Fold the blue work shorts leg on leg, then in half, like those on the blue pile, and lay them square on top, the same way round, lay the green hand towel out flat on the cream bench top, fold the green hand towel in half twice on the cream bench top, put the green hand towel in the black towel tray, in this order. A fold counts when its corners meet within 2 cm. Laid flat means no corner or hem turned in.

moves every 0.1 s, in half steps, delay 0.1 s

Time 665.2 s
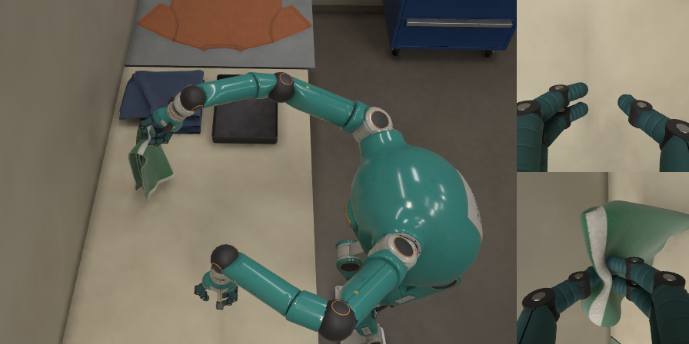C554 R416840526433575500575567500004t500491644i512512645m488512645e518821558 L470873409482598500402482501031t500524645i512477647m488477646e545818371

hold
hold
hold
hold
hold
hold
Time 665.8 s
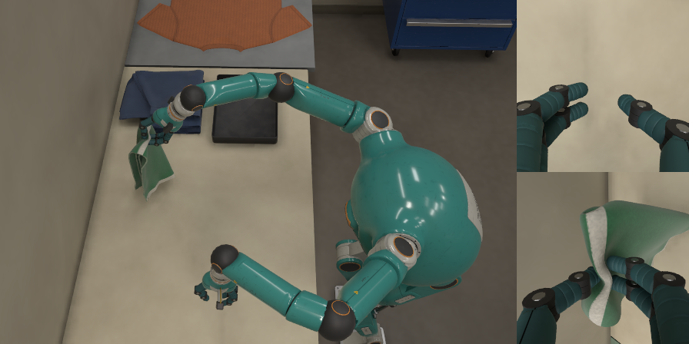C554 R416840526433575500575567500004t500491644i512512645m488512645e518821558 L470873409482598500402482501031t500524645i512477647m488477646e545818371

hold
hold
R491500500501500503500
R482500501500500504500
R473500501501500507500
R465500500500498509500
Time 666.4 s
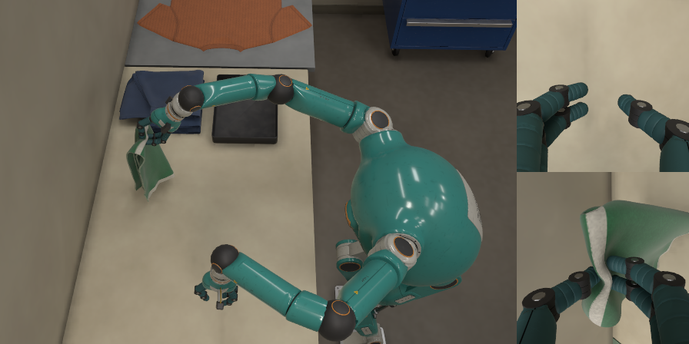C554 R414840526432574501574568500004t500491644i512511645m488512645e517822557 L470873409482598500402482501031t500524645i512477647m488477646e545818371

R458502501501500513500
R454504499501500518500
R461506500500498520500m500490496
R469508501500500520500
R479510502500500520500
